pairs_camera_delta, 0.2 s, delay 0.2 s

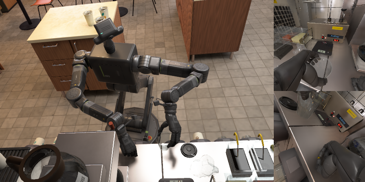R -24 344 1187, 12 70 70, 49 58 -66, 0, tips 18 36 106, 19 55 107, 6 43 66, -10 41 59, -22 40 53. L 139 246 1080, -38 83 40, -55 -55 63, 65, tips 15 -7 124, 21 -88 125, 4 -85 125, -12 -81 121, -28 -83 109. Camera 1071, -12 -70 -71

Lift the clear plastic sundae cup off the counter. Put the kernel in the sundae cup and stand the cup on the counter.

R: position x=+0 y=+1 z=+2 rotation rx=+0.2 ry=-0.2 rz=+0.1 thumb thumb_x=+0 thumb_y=+2 thumb_z=-1 index index_x=+1 index_y=-2 index_z=+0 middle middle_x=+0 middle_y=+1 middle_z=-2 ring ring_x=+0 ring_y=+1 ring_z=-1 little little_x=+0 little_y=+0 little_z=+0 | L: position x=-25 y=+2 z=+3 rotation rx=+0.6 ry=+4.9 rz=+5.1 grip=-14 thumb thumb_x=+0 thumb_y=-7 thumb_z=+0 index index_x=+0 index_y=+5 index_z=+0 middle middle_x=+0 middle_y=+3 middle_z=-1 ring ring_x=+0 ring_y=+0 ring_z=+0
